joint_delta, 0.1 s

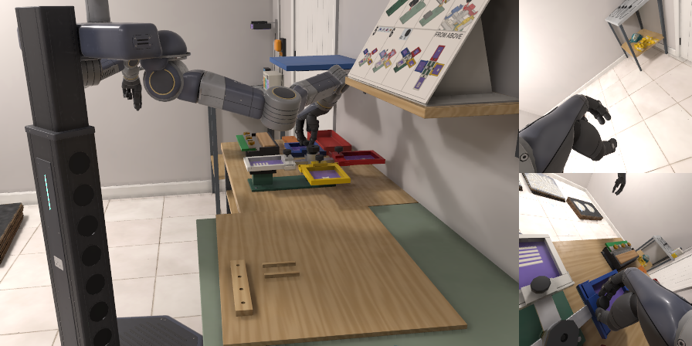R joints 52 77 -74 57 106 -88 -77, 548 -311 111, 0 0 -100, 18 98 0, 19, tips 15 29 124, 24 62 126, 6 63 125, -10 40 63, -20 39 57. L joints 78 72 -72 97 40 -93 61, 467 493 154, -1 0 -100, -58 -82 1, 34, tips 15 -22 124, 24 -71 125, 6 -71 125, -10 -41 66, -21 -39 60. Torso joints 535. Base. Camera -732 -1259 517, 71 64 -31, 67 -75 -2

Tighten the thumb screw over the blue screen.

R539489493563479558601485t501510498i499493498m500496498r500500498l500500498 L501500500502500500500501t499501500i500500500m500500500r500500499l500500500 B500500500
